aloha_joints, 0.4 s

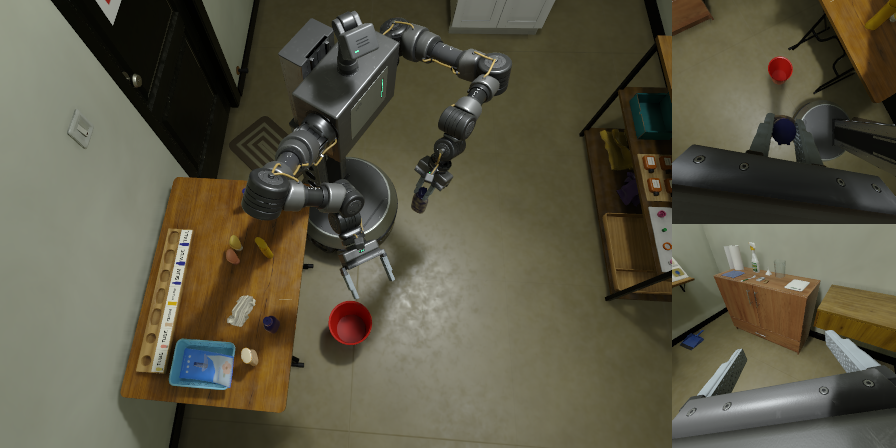R joints -19 133 14 142 -67 -50 4, 492 -510 1132, 80 -47 -38, -42 -88 21, 110. L joints 102 -1 -84 95 -69 13 -89, 436 -133 1025, -8 -42 -91, -98 19 0, 28. Torso joints 686. Base. Camera 628 -771 2344, -26 27 -93, 81 58 -5
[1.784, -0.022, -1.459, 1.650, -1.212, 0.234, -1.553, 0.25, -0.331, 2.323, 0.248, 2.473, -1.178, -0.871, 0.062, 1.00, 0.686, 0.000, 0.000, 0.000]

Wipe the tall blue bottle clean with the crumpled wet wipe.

[1.785, -0.022, -1.459, 1.651, -1.212, 0.233, -1.552, 0.14, -0.330, 2.322, 0.247, 2.474, -1.178, -0.871, 0.061, 1.00, 0.686, 0.012, 0.000, -0.016]
